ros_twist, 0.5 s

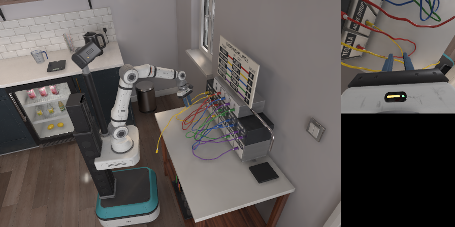R 565 132 956, 23 -26 -94, -76 -64 -1, 28. Base. Camera 334 -1244 1997, 6 78 -63, 99 -12 -6

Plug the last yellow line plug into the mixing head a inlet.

twist: {linear: {x: -0.160, y: -0.052, z: -0.071}, angular: {x: 0.19, y: 0.07, z: -1.21}}
gripper: {position: 0.028}
cmd_vel: {linear: {x: 0.000, y: 0.000}, angular: {z: 0.000}}
